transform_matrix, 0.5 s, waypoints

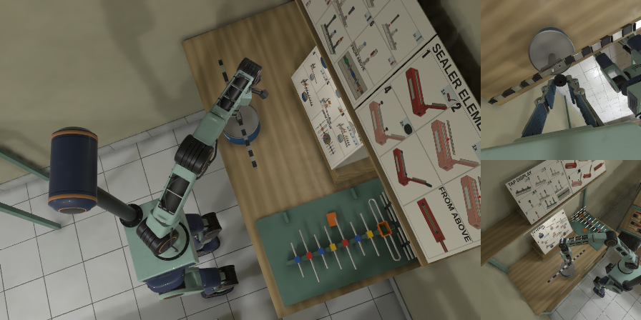R 413 378 223, -30 8 -95, -28 -96 1, 28. Base. Camera 370 -372 1782, 0 33 -94, 94 -32 -11
matrix: 0.913 -0.276 -0.300 0.413 -0.266 -0.961 0.076 0.378 -0.309 0.011 -0.951 0.223; gripper: 0.028
base: 0.000 0.000 0.000

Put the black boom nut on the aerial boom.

matrix: 0.914 -0.266 -0.305 0.408 -0.253 -0.964 0.081 0.394 -0.316 0.004 -0.949 0.213; gripper: 0.001
